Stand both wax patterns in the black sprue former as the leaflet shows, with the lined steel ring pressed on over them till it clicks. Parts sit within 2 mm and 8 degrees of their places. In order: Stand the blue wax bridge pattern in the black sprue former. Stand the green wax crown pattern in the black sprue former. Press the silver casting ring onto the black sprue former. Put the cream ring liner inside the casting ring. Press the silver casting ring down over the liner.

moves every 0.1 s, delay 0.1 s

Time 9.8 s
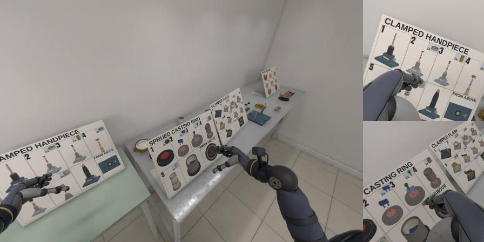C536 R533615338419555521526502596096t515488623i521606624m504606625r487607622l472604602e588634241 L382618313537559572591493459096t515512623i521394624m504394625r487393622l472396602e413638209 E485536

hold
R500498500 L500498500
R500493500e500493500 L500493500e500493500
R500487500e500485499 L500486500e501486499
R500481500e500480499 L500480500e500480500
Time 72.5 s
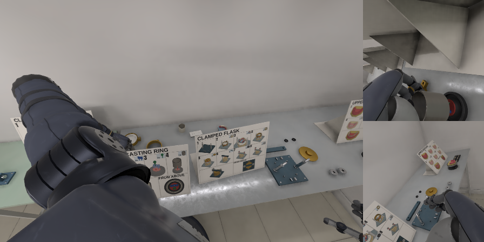C549 R607611262472555579595502532096t515488623i521606624m504606625r487607622l472604602e556630162 L416682347519594529415501552033t515487624i516422626m507455563r490457556l478458551e396562327 E541549

L500514500500500500500
L500510499
L500505499
L500502500
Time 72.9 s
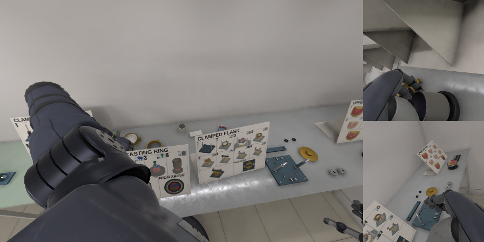C549 R607611262472555579595502532096t515488623i521606624m504606625r487607622l472604602e557630161 L416687347518594528414501552033t515487624i516422626m507455563r490457556l478458551e397567327 E541549

L501501500
hold
hold
hold
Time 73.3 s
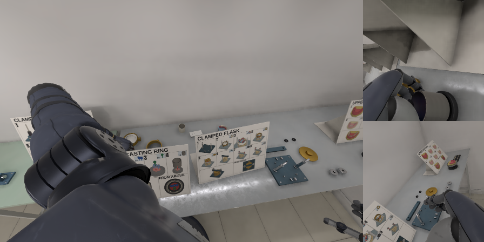C549 R607611262472555579595502532096t515488623i521606624m504606625r487607622l472604602e557630162 L416688347518594529414501552033t515487624i516422626m507455563r490457556l478458551e397567327 E541549

L499500500t502470493i503529492
L499502500t503463490i504535489
L500505499t503462490i504536489
L500506499
L500505500
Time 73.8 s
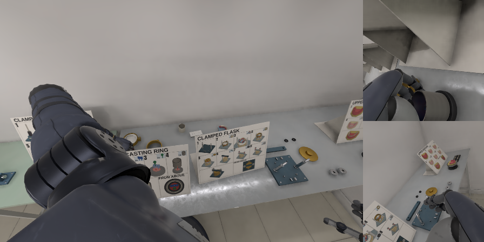C549 R607611262472555579595502532096t515488623i521606624m504606625r487607622l472604602e557630162 L416689347518594529414501552032t515486624i517422626m507455563r490457556l478458551e398569327 E541549

L500505499
L500506499
L500506500
L500508500t506463489
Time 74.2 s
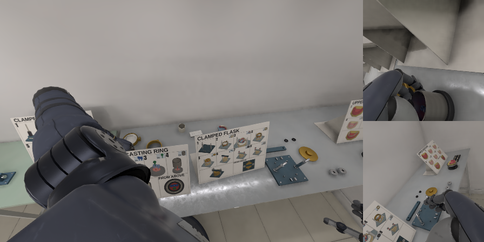C549 R607611262472555579595502532096t515488623i521606624m504606625r487607622l472604602e556630162 L416691347518594529414501552032t514486624i517422626m507455563r490457556l478458551e398571328 E541549

L500510500
L500511501
L500512501
L500513501t506463490
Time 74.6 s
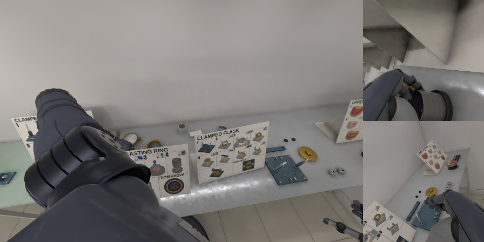C548 R607611262472555579595502532096t515488623i521606624m504606625r487607622l472604602e556630162 L415692348519594529414501552032t512485624i517422625m507455563r490457556l478458551e398573328 E541549

L501515501
L500501501 B500500500
hold
hold
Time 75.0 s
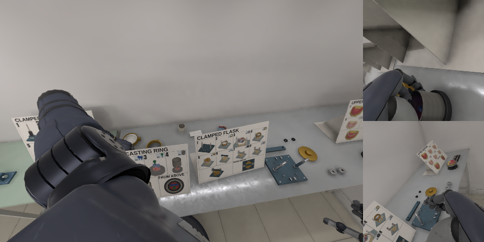C549 R607611262472555579595502532096t515488623i521606624m504606625r487607622l472604602e556630162 L415692348519594528414501552032t513485624i517422626m507455562r490457556l478458551e398572328 E541549

hold
hold
hold
L501499502
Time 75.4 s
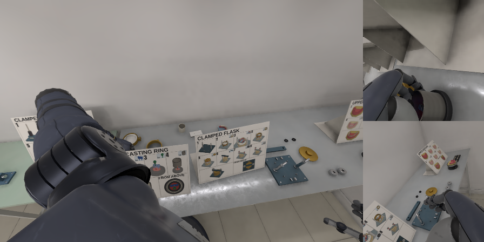C549 R607611262472555579595502532096t515488623i521606624m504606625r487607622l472604602e556630162 L415692348519594529414501552032t513486624i517422626m507455563r490457556l478458551e398572328 E541549

L501496501
L501496501
hold
Lt503463490
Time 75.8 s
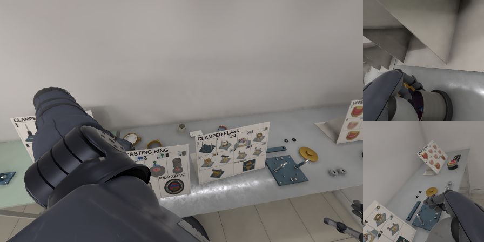C549 R607611261472555579595502532096t515488623i521606624m504606625r487607622l472604602e557629161 L416691347519594528414501552032t513485624i517422626m507455563r490457556l478458551e398571327 E541549

hold
hold
hold
L499499500
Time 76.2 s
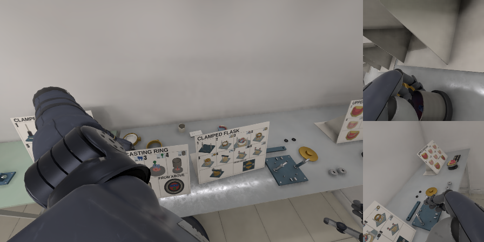C549 R607611262472555579595502532096t515488623i521606624m504606625r487607622l472604602e557630162 L416691347518594529414501552032t511485624i518422626m507455563r490457556l478458551e398571327 E541549

L499499500
hold
hold
hold
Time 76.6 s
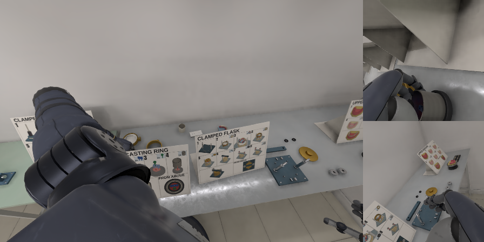C549 R607611262472555579595502532096t515488623i521606624m504606625r487607622l472604602e557630162 L416691347518594529414501552032t511485624i518422626m507455563r490457556l478458551e398571327 E541549

L500501499t506466492i502534490
L500503499t505470494i501530492
Lt505473495i500527494
Lt503475495i500524494
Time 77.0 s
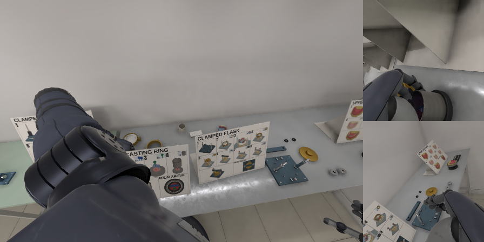C549 R607611262472555579595502532096t515488623i521606624m504606625r487607622l472604602e557630162 L416692347518594529414501552033t513486624i516422625m507455563r490457556l478458551e398571327 E541549

Lt502477496i501523495
Lt501478496i502522495
L500500500t501479497i502521496
Lt501479497
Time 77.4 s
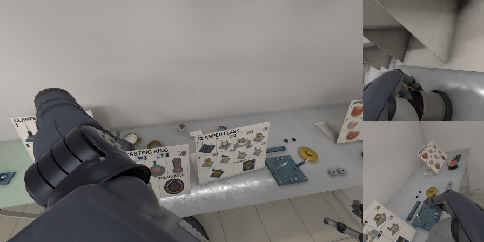C549 R607611262472555579595502532096t515488623i521606624m504606625r487607622l472604602e557630162 L416692347518594529414501552033t513486624i515422625m507455563r490457556l478458551e398572327 E541549

Lt500489499i501510499
Lt500499500i499500500
L500499500t500501500i500498500
Lt500502500i500498500
Lt500503500i500497500
Lt501505500i500495500m500501503r500501502l500501502
Lt501503500i500496500m500501507r500503503l500501504
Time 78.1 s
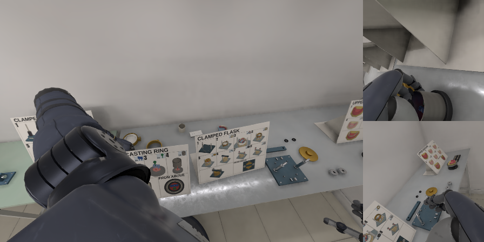C549 R607611262472555579595502532096t515488623i521606624m504606625r487607622l472604602e556630162 L416692347518594529414501552038t513490624i515418626m507455563r490457556l478458551e398571327 E541549

L500500500i500499500m500502507r500502506l500501503
L500499500t501499500m500501507r500501504l501501505
L500497500t501499500m499500505
L500494500r500500502l501501504
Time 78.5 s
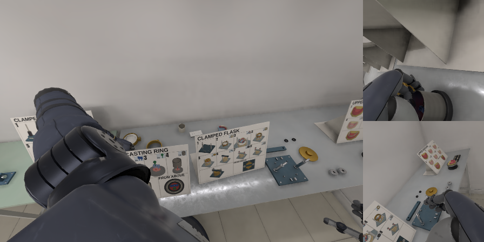C549 R607611262472555579595502532096t515488623i521606624m504606625r487607622l472604602e556630162 L416691347518594529414501552040t514492624i515416626m507457571r490460562l479460557e398571327 E541549

L500491500r500500502l500500502
L500491500m500500501r500500502
Lr500500502l500500501
Lr500500502
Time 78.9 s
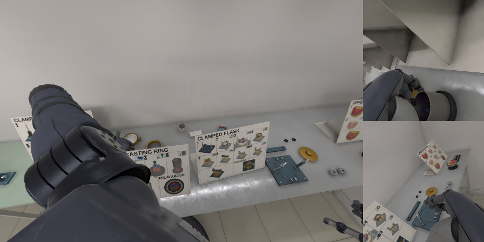C549 R607611262472555579595502532096t515488623i521606624m504606625r487607622l472604602e556630162 L416688347518594529414501552040t515491624i515416626m506457574r490460564l478461559e397568327 E541549

hold
hold
L500487500t500501500i500499500
L502475501
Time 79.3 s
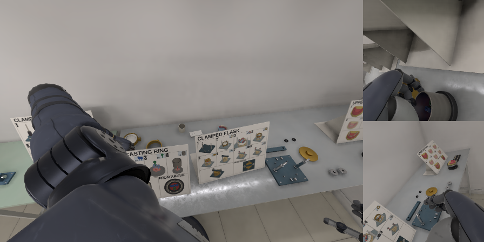C549 R607611262472555579595502532096t515488623i521606624m504606625r487607622l472604602e557629162 L416688347518594528414501552040t515491624i515416626m506457574r490460566l479461560e397568327 E541549

L513475508500499500500
L526482516499497500500
L536490522499496500500
L541497526499496500500
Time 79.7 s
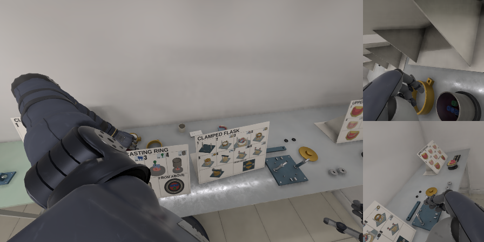C549 R607611262472555579595502532096t515488623i521606624m504606625r487607622l472604602e556630162 L425678354517594529413501548041t515492624i515415626m506457574r490460566l479461560e395559327 E541549

L543500526499496500500
L543500526500495500500
L543500526500495500500
L542499526500496500500
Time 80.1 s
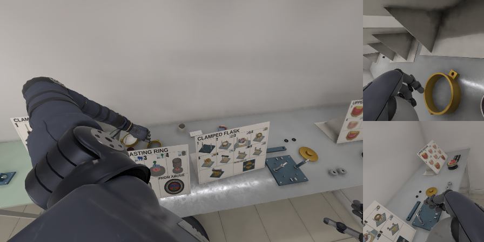C549 R607611262472555579595502532096t515488623i521606624m504606625r487607622l472604602e557630161 L442678364515595529410501543041t515492624i515415626m506457574r490460566l479461560e397563328 E541549

L542499526500496500500
L543499525500495500500
L543498525501495500500
L543498526501495500500
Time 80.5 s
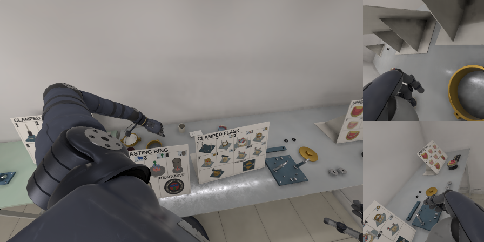C549 R607611262472555579595502532096t515488623i521606624m504606625r487607622l472604602e556630162 L460678375513595529407501537041t515492624i515415626m506457574r490460566l479461560e402570332 E541549

L543498526501495500500e523512514
L543497526501494500500e526510516
L542497526501494500500
L541499524501494500500
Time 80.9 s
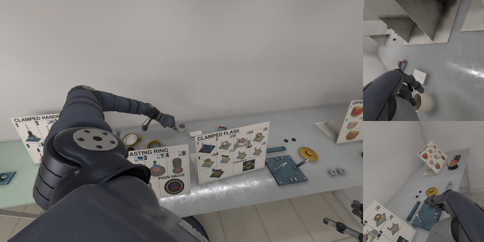C549 R607611262472555579595502532096t515488623i521606624m504606625r487607622l472604602e556630162 L481677388510594532404501529041t515492624i515415626m506457574r490460566l479461560e415578340 E541549

L538500523502494500500
L533502520502495500500
L524507514502496500500
L515511509501497500500
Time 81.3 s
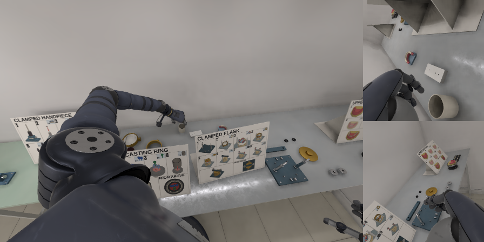C549 R607611262472555579595502532096t515488623i521606624m504606625r487607622l472604602e556630162 L494677397508594534402500522041t515492624i515415626m506457574r490460566l479461560e425581344 E541549

L507509504501498500500
hold
hold
hold
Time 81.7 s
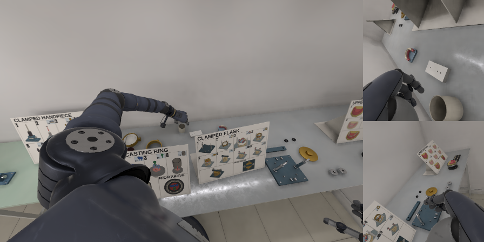C549 R607611262472555579595502532096t515488623i521606624m504606625r487607622l472604602e556630162 L497681399507593535402500519041t515492624i515415626m506457574r490460566l479461560e430584344 E541549

hold
hold
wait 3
L500506500
L500512500
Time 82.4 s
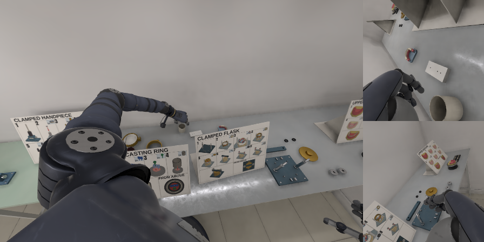C549 R607611262472555579595502532096t515488623i521606624m504606625r487607622l472604602e556630162 L497680398507593535402500519041t515492624i515415626m506457574r490460566l479461560e430584344 E541549

L500514500
L500513501
L500510501
L499506500
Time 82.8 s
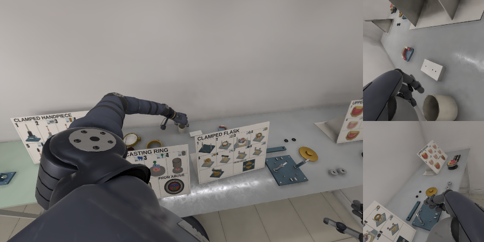C549 R607611262472555579595502532096t515488623i521606624m504606625r487607622l472604602e556630162 L497686399507593535402500520041t515492624i515415626m506457574r490460566l479461560e432589344 E541549

L500503499
hold
L500500500
hold
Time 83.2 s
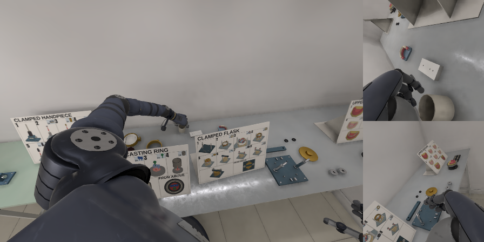C549 R607611262472555579595502532096t515488623i521606624m504606625r487607622l472604602e556630162 L497688399507593535402500519041t515492624i515415626m506457574r490460566l479461560e433590343 E541549

hold
Lt500495500i500504500
hold
Li500504500
Lt500497500i500505500
Lt500497500i500505500
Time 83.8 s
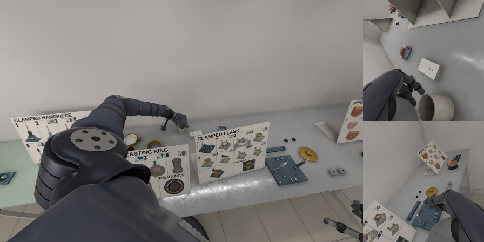C549 R607611262472555579595502532096t515488623i521606624m504606625r487607622l472604602e556630162 L497688399507593535402500519034t515487624i515419626m506457574r490460566l479461560e433590343 E541549

Lt500497500i500505500
Lt500496500i500506500
Lt500499500i500502500
Lt501494499i501506499m500500499r500500499l500500499
Lt501489499i501510498m500500497r500500497l501500497
L500498500t501488499i501511498
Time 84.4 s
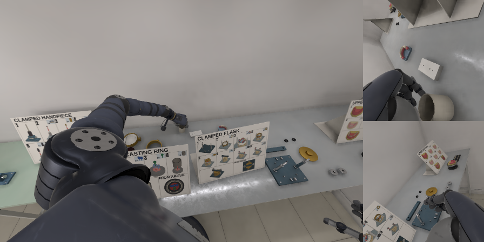C549 R607611262472555579595502532096t515488623i521606624m504606625r487607622l472604602e556630162 L497688399507593535402500519030t515485624i515424625m506457574r490460565l479461559e433590343 E541549

L500494500t501487498i501512498m500500497r500500497
L500490500m500500497r500500497l501500497
L500487500m500500497
L500488500m500500497r500500497
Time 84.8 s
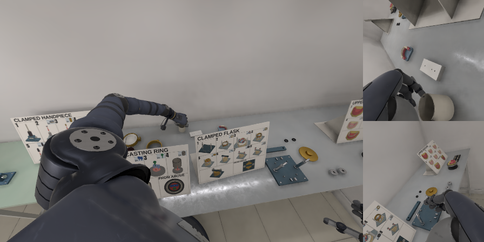C549 R607611262472555579595502532096t515488623i521606624m504606625r487607622l472604602e556630162 L497685399507593535402500520028t515484624i515425625m506457569r490460561l479461556e431587344 E541549

L500494500m500500497r500500497l500500498
hold
Lm500500497r499499498l500500498
hold
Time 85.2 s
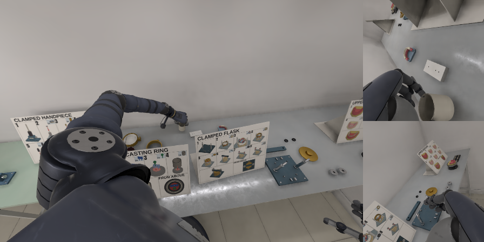C549 R607611262472555579595502532096t515488623i521606624m504606625r487607622l472604602e556630162 L497682399507593535402500520028t515484624i515425625m506457566r490460558l479461553e431586344 E541549

L495494497
L488485492499502499500m500499498r500499499l500499499
L477480486499504499500
L467481480500506499500
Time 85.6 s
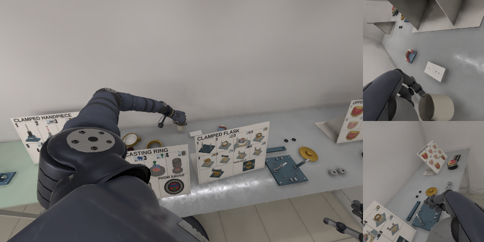C549 R607611262472555579595502532096t515488623i521606624m504606625r487607622l472604602e556630161 L493678396508594535402501521028t515484624i515425625m506456563r490459557l479460552e427583344 E541549

L460484475500506498500m500499500r500498499l500499499
L457486473499506498500
L456487473499506499500
L456488473500506500500
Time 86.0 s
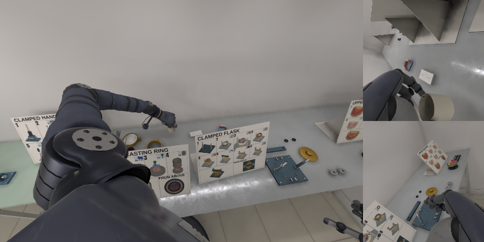C549 R607611262472555579595502532096t515488623i521606624m504606625r487607622l472604602e557630162 L474671384513593533405503531029t515484624i515425625m506455563r490457556l478459551e407572335 E541549

L456489473500506500500
L456490472499506500500
L455491472499506500500
L455493472500506500500
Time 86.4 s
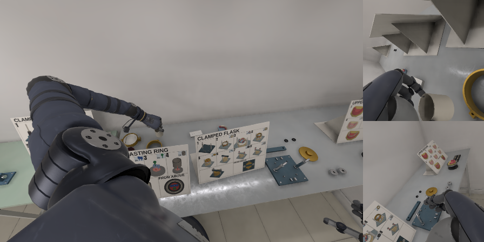C549 R607611262472555579595502532096t515488623i521606624m504606625r487607622l472604602e556630162 L454666372516593532408502539029t515484624i515425625m506455563r490457556l478459551e397560328 E541549

L455494472500506500500
L455495472500506500500
L455496472500506500500
L455499473500506501500e492486488
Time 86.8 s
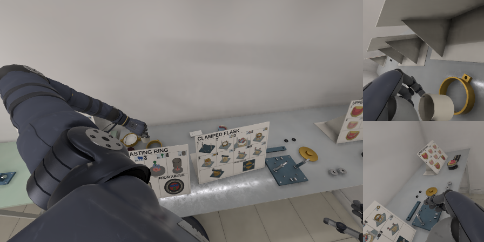C549 R607611262472555579595502532096t515488623i521606624m504606625r487607622l472604602e556630162 L435664359519593531412502547029t515484624i515425625m506455563r490457556l478459551e393550322 E541549

L457503474500506501500
L461507477500506501500
L469513482500505501500
L481518488501503501500
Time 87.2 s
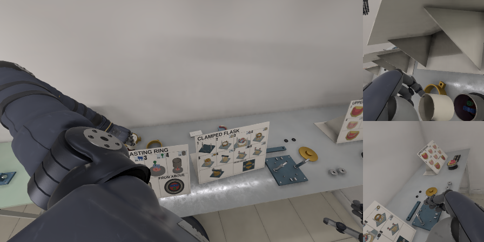C549 R607611262472555579595502532096t515488623i521606624m504606625r487607622l472604602e556630162 L418667349521593530416501555029t515484624i515425625m506455563r490457556l478459551e391549321 E541549

L491516494
hold
L499501499
hold
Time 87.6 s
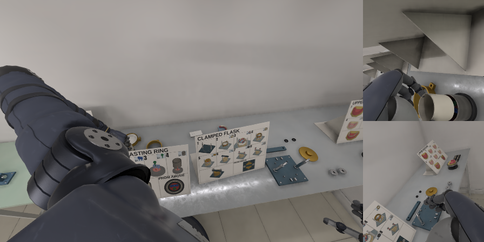C549 R607611262472555579595502532096t515488623i521606624m504606625r487607622l472604602e556630161 L416671347520593531417500555029t515484624i515425625m506455563r490457556l478459551e392552321 E541549

hold
hold
L501504501499500501500
L501507501
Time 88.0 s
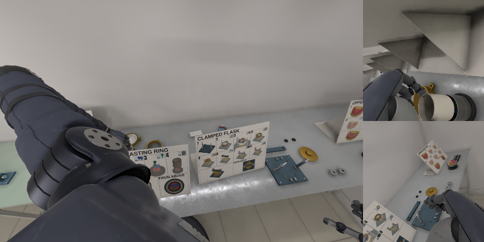C549 R607611262472555579595502532096t515488623i521606624m504606625r487607622l472604602e556630162 L416671347520593530417500555029t515484624i515425625m506455563r490457556l478459551e392552322 E541549

L501508501
L500509500500500501500
L500512499
L500515499
